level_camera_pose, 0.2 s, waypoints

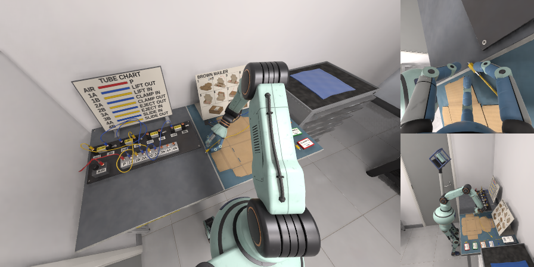R 52 674 407, -52 67 -54, 46 75 48, 28, tips 0 -22 147, 19 11 146, -19 11 146. Base. Head -20 53. Camera 709, 0 80 60, 100 0 0
R513668352448567446546575548028t500500500i500500500m500500500 B500500500 E500500

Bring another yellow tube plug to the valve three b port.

R512671351448567447547575548028
